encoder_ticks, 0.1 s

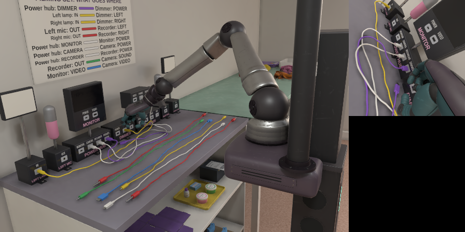R joints 45 54 45 90 19 17 -95, 662 -37 79, 29 -2 -96, 63 76 18, 12, tips 17 28 106, 17 66 108, 6 43 74, -10 40 66, -22 39 60. Torso joints 622. Base. Camera -188 905 519, 53 -80 -30, -84 -54 -5
2561,2666,2561,3071,2264,2246,970,12,17,28,106,17,66,108,6,43,74,-10,40,66,-22,39,60,622,0,0,2048

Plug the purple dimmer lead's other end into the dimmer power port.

2539,2649,2535,3094,2327,2170,1064,12,17,27,106,18,66,108,6,44,74,-10,40,66,-21,39,60,622,0,0,2048
